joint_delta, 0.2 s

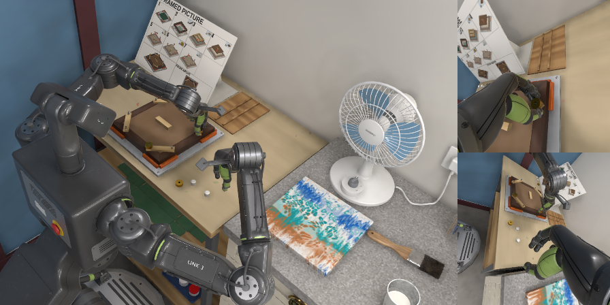R joints 102 76 -62 122 120 -84 -6, 332 -239 196, 0 0 -100, 49 87 0, 31, tips 15 24 124, 23 70 125, 6 70 125, -10 41 66, -21 39 59. L joints 100 19 -93 94 63 -99 103, 535 64 63, 0 0 -100, -85 -52 0, 21, tips 15 -28 125, 24 -62 125, 7 -65 126, -10 -40 66, -22 -39 60. Torso joints 269. Base. Camera -358 -825 1191, 55 46 -70, 70 -71 8

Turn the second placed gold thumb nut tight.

Rt500500500i501500500m499500500r500500500l499500499 L488579516568481639286485t500495499i499500500m500502499r500500499l500501499 B500500500
